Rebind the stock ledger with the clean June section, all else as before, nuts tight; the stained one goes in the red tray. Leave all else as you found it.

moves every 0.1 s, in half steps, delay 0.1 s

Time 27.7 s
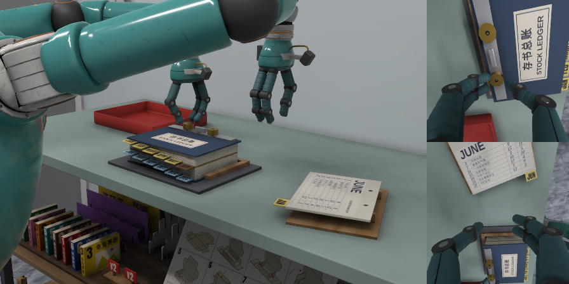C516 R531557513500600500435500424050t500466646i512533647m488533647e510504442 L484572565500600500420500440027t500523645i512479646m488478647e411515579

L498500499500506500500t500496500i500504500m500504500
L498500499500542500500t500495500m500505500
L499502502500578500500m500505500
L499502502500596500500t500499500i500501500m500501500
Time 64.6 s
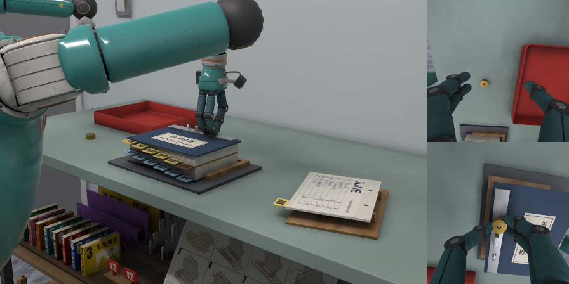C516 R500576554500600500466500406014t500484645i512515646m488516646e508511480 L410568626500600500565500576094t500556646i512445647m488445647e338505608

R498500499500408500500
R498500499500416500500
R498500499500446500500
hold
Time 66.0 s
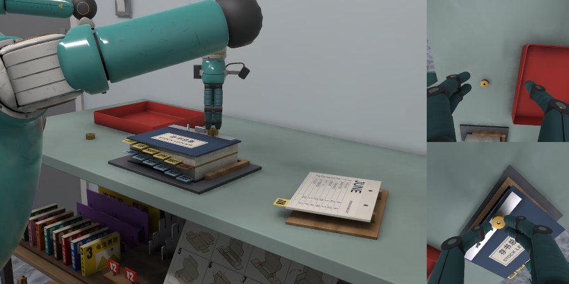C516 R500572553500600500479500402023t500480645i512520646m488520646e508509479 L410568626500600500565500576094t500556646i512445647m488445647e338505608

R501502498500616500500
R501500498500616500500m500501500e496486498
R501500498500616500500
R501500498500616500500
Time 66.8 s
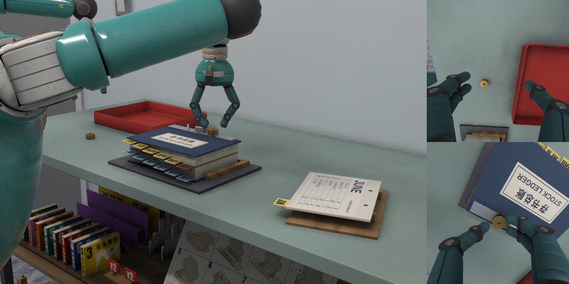C516 R500572553500600500404500528027t500477645i512521646m488522647e507506479 L410568626500600500565500576094t500556646i512445647m488445647e338505608

hold
hold
R500500500500546500500t500503500i500496500m500496500e497486501
R499500497500594500500m500495500
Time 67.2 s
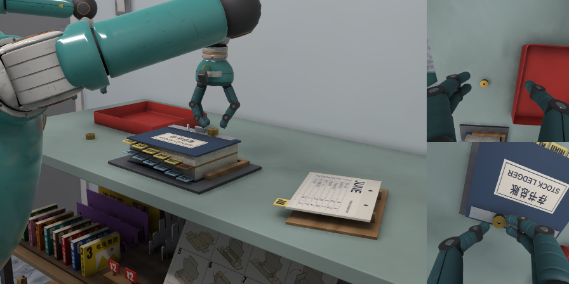C516 R500572553500600500407499536027t500477645i512521646m488522647e507505479 L410568626500600500565500576094t500556646i512445647m488445647e338505608

R499498497500614500500t500504500i500495500m500495500
R498500499500608500500t500504501i500496500m500496500
R498514499500568500500
R498522499500518500500t500501500
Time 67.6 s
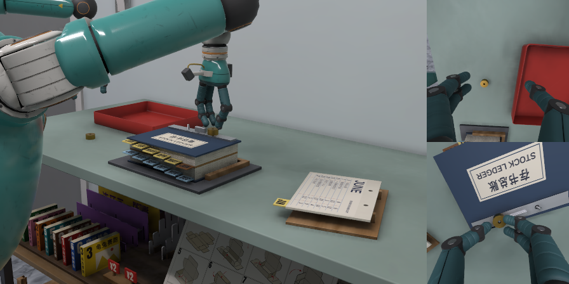C516 R500572553500600500458499591017t500482645i512516646m488516647e506503479 L410568626500600500565500576094t500556646i512445647m488445647e338505608

R500518500500458500500t500506498i500495499m500494499
R502510501498410499500t500502500i500500501m500500501
R503510499498386499500t500503499i500500501m500501500
R503510499498382499500t500506498i500498499m500498499e504512502
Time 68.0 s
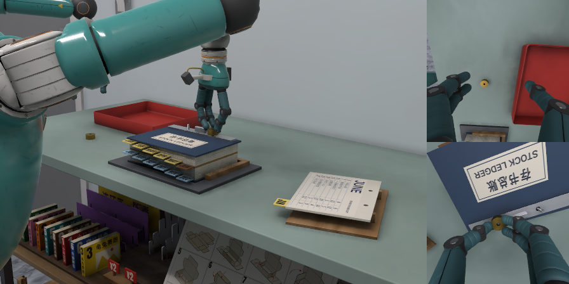C516 R500574553500600501427500569014t500483646i512514646m488514646e507505479 L410568626500600500565500576094t500556646i512445647m488445647e338505608

R503510499497382501500e503510499
R502510501498382499500i500497499e503514504
R502510501498382499500e503514504
R502508501498382499500
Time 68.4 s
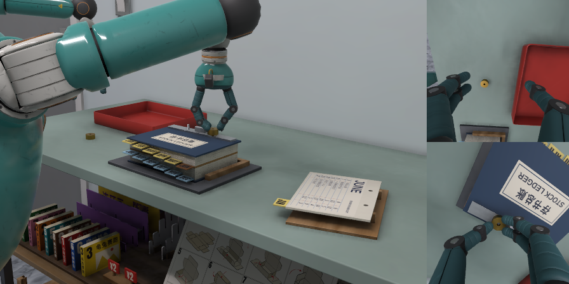C516 R500574553500600501400500491014t500484645i512514646m488514646e507507480 L410568626500600500565500576094t500556646i512445647m488445647e338504608

R502510501500382500500
R502510501500382500500
R500510500498380499500
R500510500498380499500
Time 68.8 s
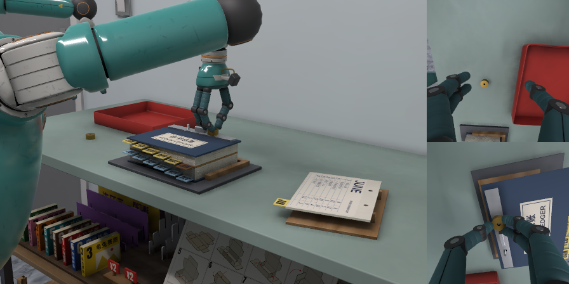C516 R500574553500600501441500419014t500484645i512514646m488515646e508510480 L410568626500600500565500576094t500556646i512445647m488445647e338505608

R500510500500382500500e503508499
R500510500500382500500
R500510500500382500500
R500510500500382500500
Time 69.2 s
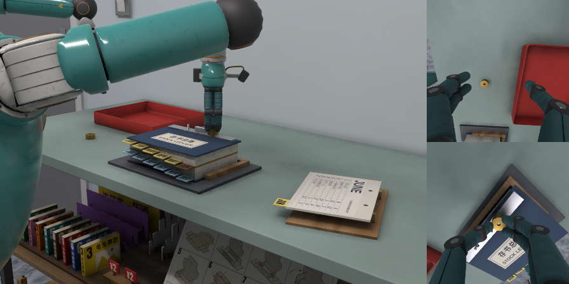C516 R499574553500600500522500403014t500484645i512514646m488515646e508511480 L410568626500600500565500576094t500556646i512445647m488445647e338505608

R501510498500382500500
R501510498500382500500
R501510498498380499500e502510501
R501510498499380502500e501506503
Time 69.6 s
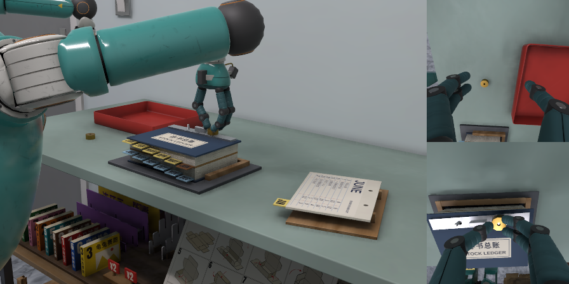C516 R499574553500600501588500452014t500484645i512514646m488515646e509514479 L410568626500600500565500576094t500556646i512445647m488445647e338505608

R501510498499382502500
R501510498499382502500
R501510498500382500500
R501510498500382500500
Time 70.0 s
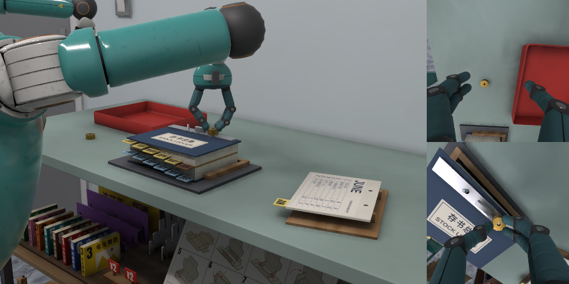C516 R499574553500600500594500535014t500484645i512514646m488515646e510515479 L410568626500600500565500576094t500556646i512445647m488445647e338505608

R501510498499380502500e502510501
R503510499497380501500e501506498
R503510499497382501500e501510503
R501510498497390501500e501510503
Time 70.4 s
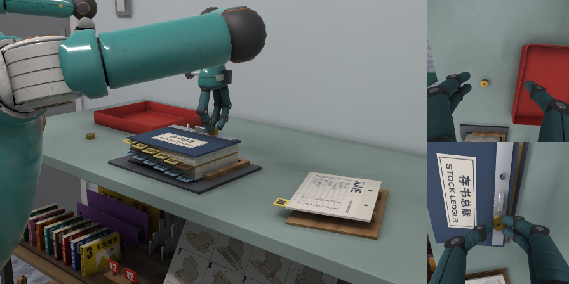C516 R499574553500600501535499594013t500484645i512514646m488514646e510516479 L410568626500600500565500576094t500556646i512445647m488445647e338505608

R501510498499428502500
hold
hold
R500510500498498499500
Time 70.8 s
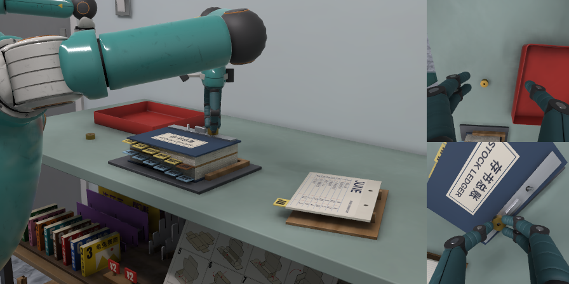C516 R500574553500600501495499600013t500484645i512514646m488515646e510517478 L410568626500600500565500576094t500556646i512445647m488445647e338505608

hold
R501508498t500503499m500498500
R501498498t500501500i500499500m500499500
R498486499499508502500t500499500i500501500m500501500
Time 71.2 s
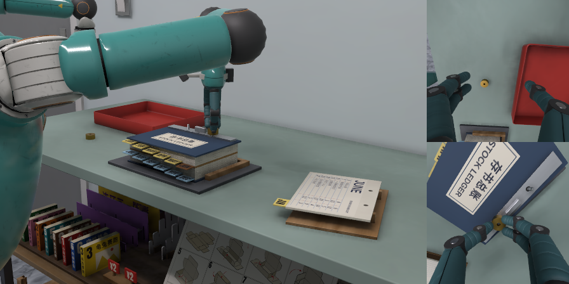C516 R500574553500600501494499600014t500484645i512514646m488515646e510517479 L410568626500600500565500576094t500556646i512445647m488445647e338505608

R498486499500548500500
R498492499500590500500t500499500
R500500500500610500500t500499500i500501500
R499502502500616500500i500502501m500501501e497488501
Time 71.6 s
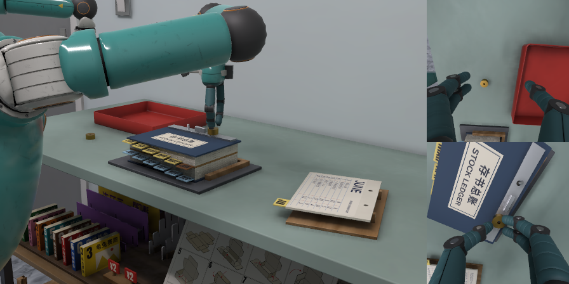C516 R499572552500600500537500593015t500483645i512515646m488515646e510515479 L410568626500600500565500576094t500556646i512445647m488445647e338505608

R499502502500616500500
R499500502500616500500m500501501
R499500502500616500500m500501500
R499500502500616500500
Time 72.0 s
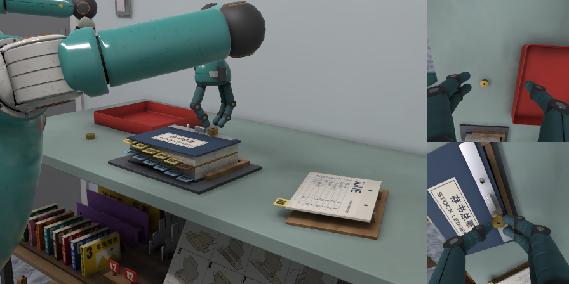C516 R499572553500600500594500533017t500482645i512516647m488516647e509513479 L410568626500600500565500576094t500556646i512445647m488445647e338505608

R499500502500614500500e496486503
R501500503500614500500
R501500503500616500500
R502502501500616500500
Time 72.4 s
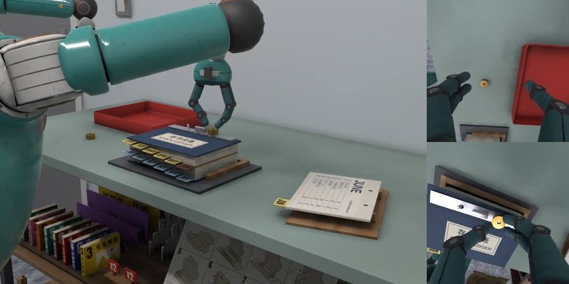C516 R499572553500600500587500451017t500482645i512517647m488517646e509511479 L410568626500600500565500576094t500556646i512445647m488445647e338505608

R502500501500616500500
R502500501500616500500e496488503
R502500501500616500500
R503500499500616500500
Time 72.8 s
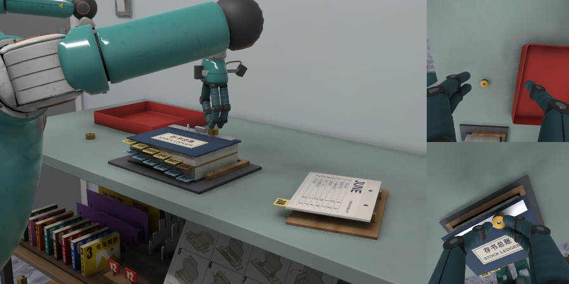C516 R499572554500600500521500402017t500482645i512517647m488517646e508509480 L410568626500600500565500576094t500556646i512445647m488445647e338505608

R503500499500616500500
R503500499500616500500e496484498
R501500498500616500500
R501500498498614499500
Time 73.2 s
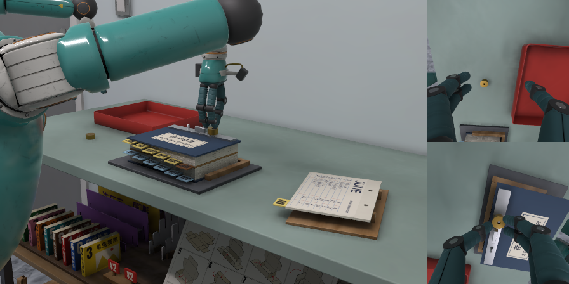C516 R500572553500600500440500420017t500482645i512517647m488517646e507507479 L410568626500600500565500576094t500556646i512445647m488445647e338505608

R500500500500614500500
R500500500500616500500
R501500498500616500500
R501500498500616500500e496484500
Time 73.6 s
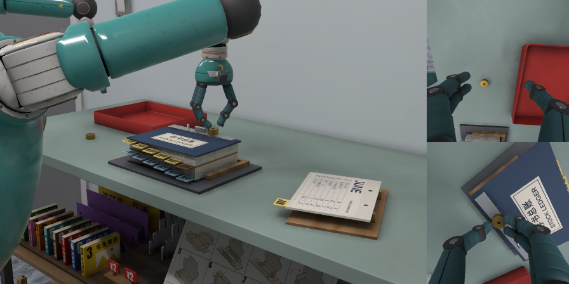C516 R500572553500600500400500492017t500482645i512517647m488517646e507505479 L410568626500600500565500576094t500556646i512445647m488445647e338505608

R499500497500616500500
R499500497500616500500
R499504497500614500500
R498500499500606500500
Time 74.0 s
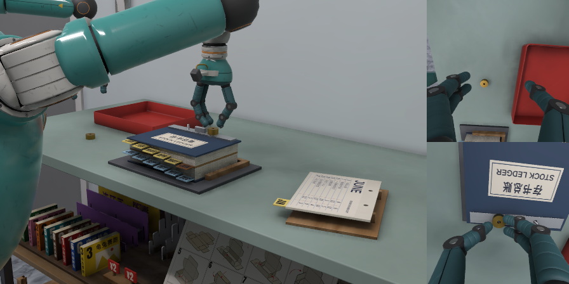C516 R500572553500600500428500570017t500482645i512517647m488517646e506502479 L410568626500600500565500576094t500556646i512445647m488445647e338505608

R498498499500568500500e494486504
R500500500500526500500
R500500500
hold
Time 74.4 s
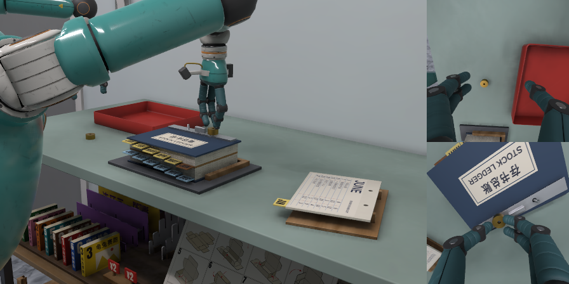C516 R500572553500600500462500592017t500482645i512517647m488517646e505501479 L410568626500600500565500576094t500556646i512445647m488445647e338505608

R500502500500500500500
R500512500t500503499i500497499m500497499
R500522500500492500500t500502500i500498500m500498500
R502516501500452500500t500504499i500497499m500497499
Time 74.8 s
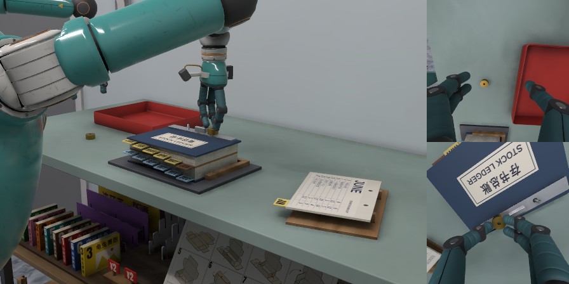C516 R500574553500600501460499592014t500484645i512515646m488515646e506501480 L410568626500600500565500576094t500556646i512445647m488445647e338505608

R503510499498410499500t500504499i500497500
R503508499498388499500i500497499m500498499
R504508502499384502500t500503499
R502508501499384502500
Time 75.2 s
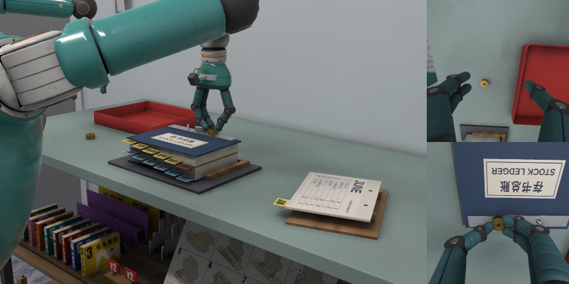C516 R500574553500600500409500542013t500485645i512515646m488515646e507505479 L410568626500600500565500576094t500556646i512445647m488445647e338505608

R502508501500382500500e504512502
R502508501500382500500e502506501
R501508503498382499500
R501508503498382499500
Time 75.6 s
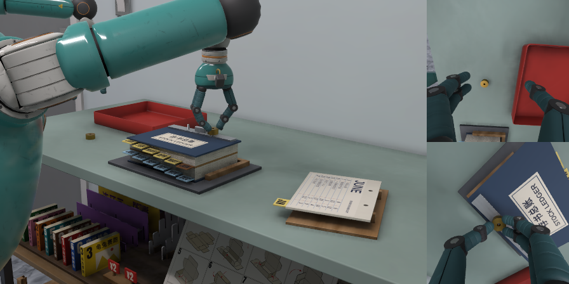C516 R500574553500600500409500459013t500485644i512515646m488515646e507507480 L410568626500600500565500576094t500556646i512445647m488445647e338505608

R499508502500382500500
R499508502500382500500
R500508500500382500500
R500508500499382502500e502508501
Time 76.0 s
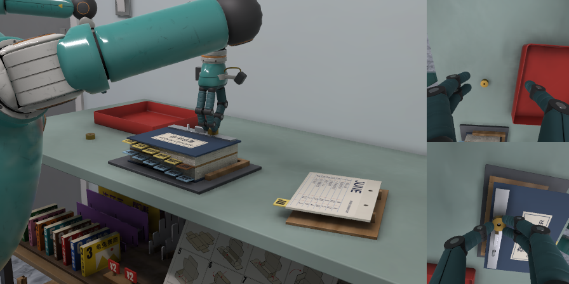C516 R500574554500600501471501404013t500485644i512515646m488515646e508510480 L410568626500600500565500576094t500556646i512445647m488445647e338505608

R498508499499384502500
R498508499500384500500
R498508499500382500500
R498508499498382499500
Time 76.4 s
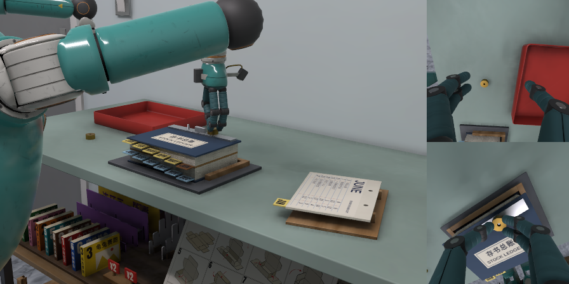C516 R499574554500600501553501415013t500485644i512515646m488515646e509511479 L410568626500600500565500576094t500556646i512445647m488445647e338505608

R499508497498382499500
R499508497500382500500e503510499
R499508497499382502500e502504496
R501508498497382501500
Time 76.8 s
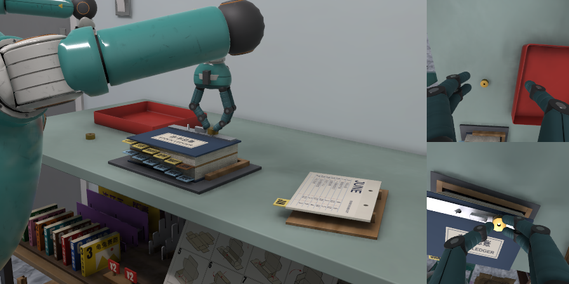C516 R499574553500600501599500484013t500485644i512515646m488515646e509513479 L410568626500600500565500576094t500556646i512445647m488445647e338505608

R501508498498382499500
R501508498500382500500
R502508496499382502500
R504508497499382502500
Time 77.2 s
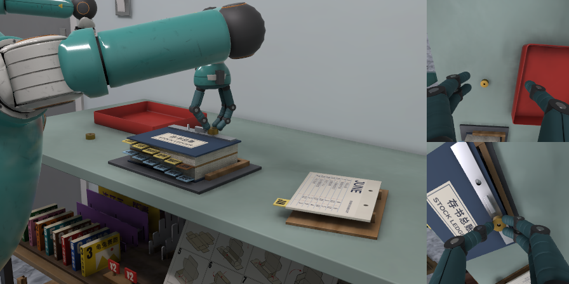C516 R499574553500600501577500564013t500485644i512515646m488515645e509515479 L410568626500600500565500576094t500556646i512445647m488445647e338505608

R503508499500384500500e502506496
R503508499500384500500e501504498
R503508499498390499500
R503508499498428499500
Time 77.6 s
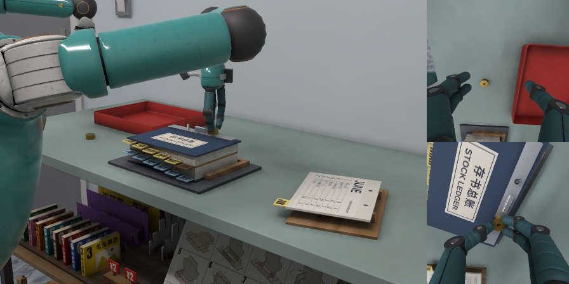C516 R499574553500600501505499600013t500485644i512515646m488515645e510516479 L410568626500600500565500576094t500556646i512445647m488445647e338505608

hold
hold
hold
R500496500t500501500i500498500m500499500
R500486500499508502500t500499500i500499500m500499500
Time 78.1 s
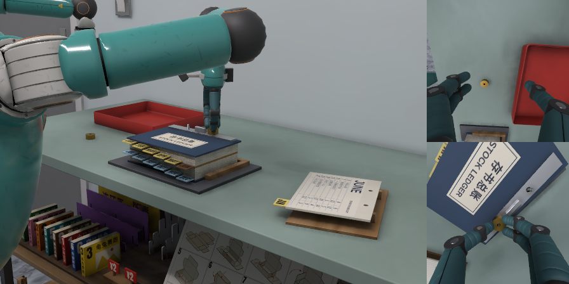C516 R499574553500600500494500600013t500485644i512515646m488515645e510516479 L410568626500600500565500576094t500556646i512445647m488445647e338505608

R500486500500548500500i500501500m500501500
R500492500500590500500m500501500
R498500499500610500500t500498500i500502500m500502500
R499500502500614500500t500498501i500502501m500502501e497488501
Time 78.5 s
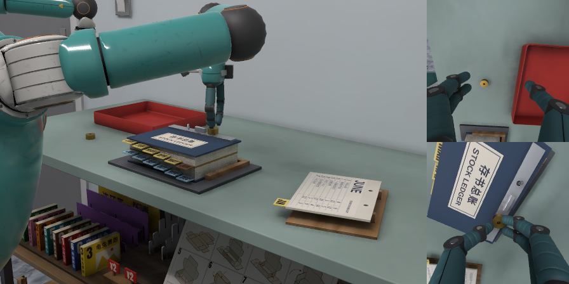C516 R499572553500600500537500593014t500484644i512515646m488515645e509515479 L410568626500600500565500576094t500556646i512445647m488445647e338505608

R499500502500616500500t500498501
R499500502500616500500
R499502502500616500500i500501500m500501500
R499500502500616500500e497488501
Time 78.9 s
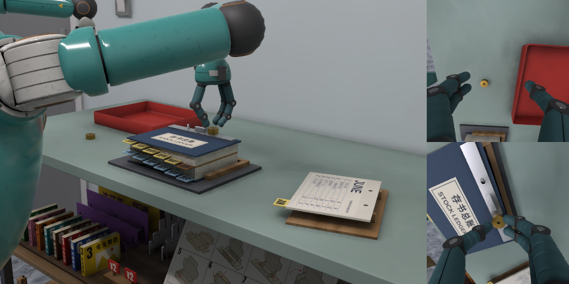C516 R499572553500600500594500534018t500482645i512517647m488517646e509513479 L410568626500600500565500576094t500556646i512445647m488445647e338505608

R499500502500616500500
R502500501500616500500
R502500501500616500500
R502500501500616500500t500499500e496488503
